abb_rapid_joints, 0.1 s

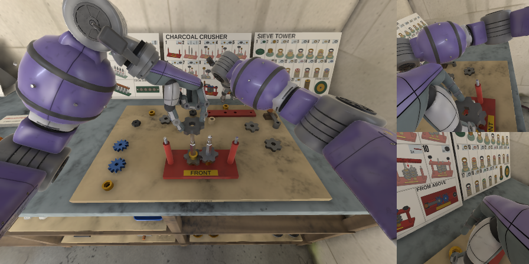R joints 108 16 -73 60 33 -86 108, 736 -133 67, 30 17 -94, 49 -87 0, 21, tips 15 22 124, 15 72 125, 7 43 74, -10 40 66. L joints 92 28 -35 112 88 -95 19, 432 15 194, -30 -18 -94, -51 86 1, 24, tips 15 -19 124, 15 -73 125, 7 -44 63, -10 -42 56. Torso joints 365. Base. Head 0 45. Camera 187 0 406, 71 0 -71, 0 -100 0
T_ROB_R: MoveAbsJ [108.5,15.8,-73.2,59.5,32.6,-85.5,108.5], vmax, fine, tool0;
T_ROB_R: g_MoveTo 21.0;
T_ROB_R: Set_thumb [15.4,21.6,124.0];
T_ROB_R: Set_index [14.6,71.8,125.2];
T_ROB_R: Set_middle [6.6,43.4,74.0];
T_ROB_R: Set_ring [-10.0,40.0,65.7];
T_ROB_L: MoveAbsJ [92.3,27.7,-34.6,112.0,88.1,-95.5,19.1], vmax, fine, tool0;
T_ROB_L: g_MoveTo 24.1;
T_ROB_L: Set_thumb [14.6,-19.4,124.1];
T_ROB_L: Set_index [14.9,-72.9,125.0];
T_ROB_L: Set_middle [6.5,-44.2,63.3];
T_ROB_L: Set_ring [-9.8,-42.2,55.9];
Set_torso [364.8];
Set_base [0.0,0.0,0.0];
Set_head [0.0,45.1];

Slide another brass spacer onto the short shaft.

T_ROB_R: MoveAbsJ [107.0,15.6,-73.5,59.5,31.7,-84.7,109.3], vmax, fine, tool0;
T_ROB_R: g_MoveTo 21.2;
T_ROB_R: Set_thumb [15.5,21.3,124.0];
T_ROB_R: Set_index [14.4,71.8,125.2];
T_ROB_R: Set_middle [6.5,43.3,74.4];
T_ROB_R: Set_ring [-10.0,40.0,65.8];
T_ROB_L: MoveAbsJ [91.5,28.0,-34.7,112.2,87.8,-95.2,18.4], vmax, fine, tool0;
T_ROB_L: g_MoveTo 8.7;
T_ROB_L: Set_thumb [15.5,-31.6,122.1];
T_ROB_L: Set_index [16.2,-61.7,122.9];
T_ROB_L: Set_middle [6.5,-44.3,63.3];
T_ROB_L: Set_ring [-9.8,-41.4,56.4];
Set_base [-0.1,0.3,0.0];
